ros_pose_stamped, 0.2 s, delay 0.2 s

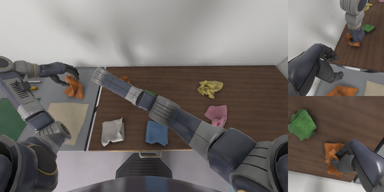R 567 121 894, 83 -34 -44, -40 17 -90, 0, tips 22 43 123, 16 61 126, 4 56 124, -13 53 122, -28 54 110. L 495 372 1002, 15 -19 -97, -61 75 -25, 40, tips 15 -19 125, 21 -74 126, 4 -75 125, -12 -75 122, -28 -77 109. Base. Head 0 57. Camera 104 2 1471, 54 0 -84, 0 -100 0
right_pose: {position: {x: 0.5669, y: 0.1206, z: 0.8937}, orientation: {x: -0.471, y: 0.704, z: -0.440, w: 0.298}}
right_gripper: {position: 0.0003}
right_thumb: {thumb_x: 0.0218, thumb_y: 0.0432, thumb_z: 0.1233}
right_index: {index_x: 0.0164, index_y: 0.0607, index_z: 0.1258}
right_middle: {middle_x: 0.0037, middle_y: 0.0563, middle_z: 0.1241}
right_ring: {ring_x: -0.0127, ring_y: 0.0532, ring_z: 0.1219}
right_little: {little_x: -0.0280, little_y: 0.0544, little_z: 0.1096}
left_pose: {position: {x: 0.4953, y: 0.3719, z: 1.0017}, orientation: {x: -0.330, y: 0.936, z: -0.118, w: 0.039}}
left_gripper: {position: 0.0397}
left_thumb: {thumb_x: 0.0152, thumb_y: -0.0195, thumb_z: 0.1248}
left_index: {index_x: 0.0206, index_y: -0.0738, index_z: 0.1258}
left_middle: {middle_x: 0.0038, middle_y: -0.0746, middle_z: 0.1254}
left_ring: {ring_x: -0.0122, ring_y: -0.0753, ring_z: 0.1219}
left_little: {little_x: -0.0279, little_y: -0.0771, little_z: 0.1093}
base: {forward: 0.0000, left: 0.0000, turn_left: 0.000}
head: {pan: -0.001, tilt: 1.001}

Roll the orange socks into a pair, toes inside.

right_pose: {position: {x: 0.5662, y: 0.1211, z: 0.8885}, orientation: {x: -0.454, y: 0.670, z: -0.486, w: 0.331}}
right_gripper: {position: 0.0000}
right_thumb: {thumb_x: 0.0204, thumb_y: 0.0764, thumb_z: 0.1029}
right_index: {index_x: 0.0199, index_y: 0.0363, index_z: 0.1156}
right_middle: {middle_x: 0.0047, middle_y: 0.0490, middle_z: 0.1208}
right_ring: {ring_x: -0.0127, ring_y: 0.0530, ring_z: 0.1219}
right_little: {little_x: -0.0279, little_y: 0.0544, little_z: 0.1096}
left_pose: {position: {x: 0.4953, y: 0.3721, z: 1.0016}, orientation: {x: -0.330, y: 0.936, z: -0.117, w: 0.039}}
left_gripper: {position: 0.0393}
left_thumb: {thumb_x: 0.0153, thumb_y: -0.0195, thumb_z: 0.1248}
left_index: {index_x: 0.0206, index_y: -0.0740, index_z: 0.1259}
left_middle: {middle_x: 0.0038, middle_y: -0.0745, middle_z: 0.1251}
left_ring: {ring_x: -0.0122, ring_y: -0.0761, ring_z: 0.1218}
left_little: {little_x: -0.0278, little_y: -0.0776, little_z: 0.1093}
